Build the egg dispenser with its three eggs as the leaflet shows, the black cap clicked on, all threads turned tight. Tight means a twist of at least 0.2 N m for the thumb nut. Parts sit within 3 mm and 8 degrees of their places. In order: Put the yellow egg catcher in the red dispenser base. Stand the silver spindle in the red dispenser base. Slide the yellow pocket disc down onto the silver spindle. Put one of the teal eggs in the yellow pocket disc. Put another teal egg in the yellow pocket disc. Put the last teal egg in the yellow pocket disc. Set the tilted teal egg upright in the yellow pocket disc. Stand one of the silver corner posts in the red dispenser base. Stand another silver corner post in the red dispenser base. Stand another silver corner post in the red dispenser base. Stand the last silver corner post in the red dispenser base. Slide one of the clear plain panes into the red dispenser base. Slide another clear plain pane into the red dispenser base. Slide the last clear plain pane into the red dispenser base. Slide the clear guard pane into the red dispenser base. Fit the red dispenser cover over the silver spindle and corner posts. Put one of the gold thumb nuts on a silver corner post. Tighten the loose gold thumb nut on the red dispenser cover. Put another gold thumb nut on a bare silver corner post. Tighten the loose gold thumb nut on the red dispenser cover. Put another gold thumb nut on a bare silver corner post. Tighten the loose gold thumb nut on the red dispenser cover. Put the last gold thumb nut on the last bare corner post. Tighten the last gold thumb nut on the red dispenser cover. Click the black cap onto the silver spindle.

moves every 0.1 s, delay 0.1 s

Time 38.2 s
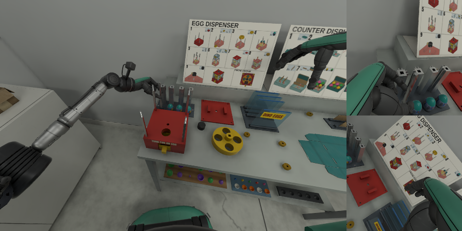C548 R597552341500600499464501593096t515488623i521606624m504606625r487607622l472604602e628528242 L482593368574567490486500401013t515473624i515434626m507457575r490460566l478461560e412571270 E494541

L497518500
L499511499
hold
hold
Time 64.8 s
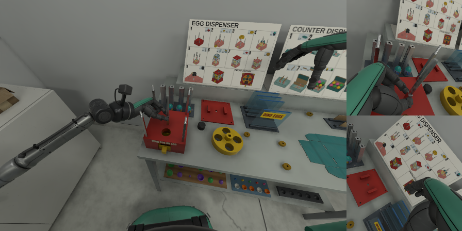C548 R597552341500600499464501593096t515488623i521606624m504606625r487607622l472604602e628528242 L492589329580559489490494401002t516466625i516443626m507455563r490458556l478458551e394574248 E494541

Lt500502500i499497500
Lt500507500i499491500m500500503r500500503l500501503
Lm500501504r500501504
Lt500504500m500501508r501503504l501502506
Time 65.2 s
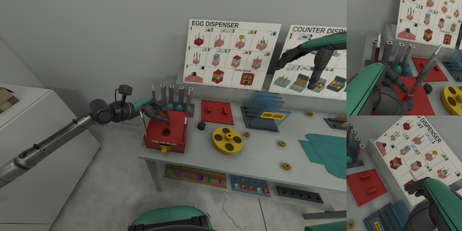C549 R597552341500600499464501593096t515488623i521606624m504606625r487607622l472604602e628528242 L492590329580559489490494401009t516471625i515438626m507456564r490458558l478459552e394574248 E494541

Lr500501505l500501504
Lr500501505l500500503
Lt499500500m500500502r500500504l500500502
Lm500500502
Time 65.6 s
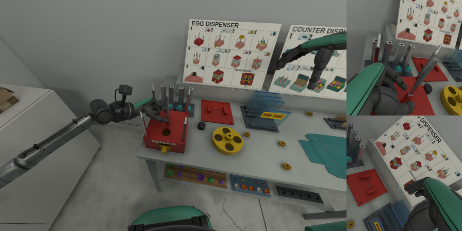C549 R597552341500600499464501593096t515488623i521606624m504606625r487607622l472604602e628528242 L492590329580559489490494401013t516473624i515434626m507457571r490460564l478460557e394574248 E494541

Lm499500502r500500502l501500501
Lm499500502r500500501l501500501
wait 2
Ll500501501
Ri501500500r500492501l500498501
Ri502500500m501500500r500462496l502480507
Ri502500500m502500500r502437471l505449498
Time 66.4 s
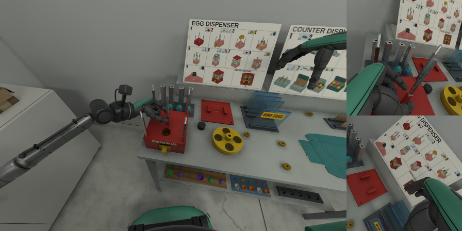C548 R597552341500600499464501593096t515488623i521606624m504606625r488605622l472604603e628528242 L492590329580559489490494401013t515473624i515433626m506457574r490460566l479461559e394574248 E494541

Rm502500500r502447450l507438471
Rr502474452l505459452
Rr501496473l502486464
Rl500500482
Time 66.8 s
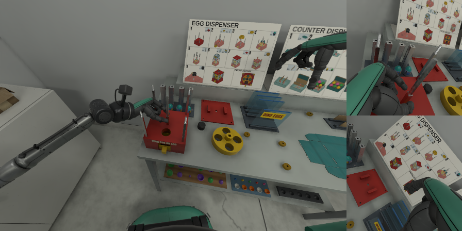C548 R597552341500600499464501593096t515488623i523606624m506606625r489540576l479538578e628528242 L492590329580559489490494401013t515473624i515433626m506457574r490460566l479461560e394574248 E494541

hold
R497503498499497501500t500505501i501491501m500494500r500500499l501501497 L500494500
R493509496498493501500t500511501i501486501m500489500r500500499 L500484500
R487517493496486502500t500512501i500486500m500488500 L493475499500500501500
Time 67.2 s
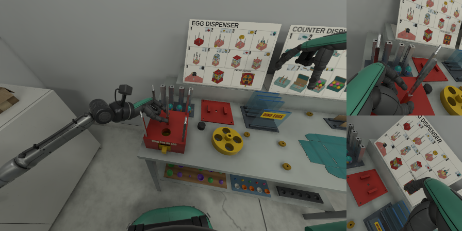C548 R596552341499600499462501593096t515489623i523603625m506605625r490540567l479538560e628528242 L492589329580559489490494401013t515473624i515433626m506457574r490460566l479461560e394574248 E494541

R480524490494480504500t500513500i500488500m500488500 L480471497501500505500
R475530487492475505500t500512500i500488500m500488500 L466472496502501508500e478472494
R472533486492472505500t500513500i500489500m500488500 L455478495502501511500
R471534486491471505500t500506500i500495500m500489500 L447482494502501512500
